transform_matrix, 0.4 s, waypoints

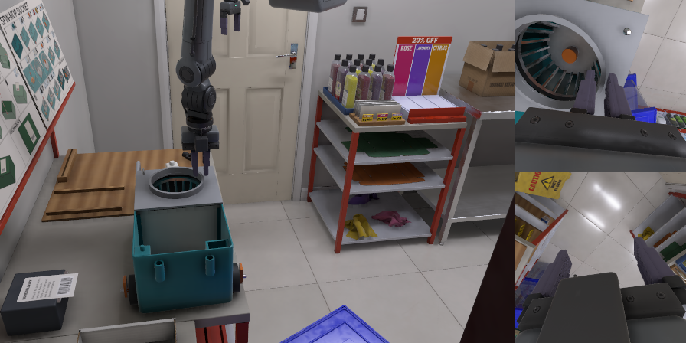R 501 -328 388, 0 0 -100, 0 -100 0, 94. L 45 557 212, 1 0 -100, -75 -66 -1, 18. Base. Camera -586 1430 795, 41 -78 -48, -88 -48 4
right matrix: 1.000 -0.001 -0.001 0.501 -0.001 -1.000 0.000 -0.328 -0.001 0.000 -1.000 0.388; gripper: 0.094
left matrix: 0.657 -0.754 0.011 0.045 -0.754 -0.657 -0.004 0.557 0.010 -0.006 -1.000 0.212; gripper: 0.018
base: 0.000 0.000 0.000

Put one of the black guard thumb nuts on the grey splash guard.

right matrix: 1.000 -0.001 -0.001 0.502 -0.001 -1.000 0.000 -0.329 -0.001 0.000 -1.000 0.389
left matrix: 0.644 -0.765 0.003 0.130 -0.765 -0.644 -0.003 0.506 0.004 0.000 -1.000 0.211; gripper: 0.046
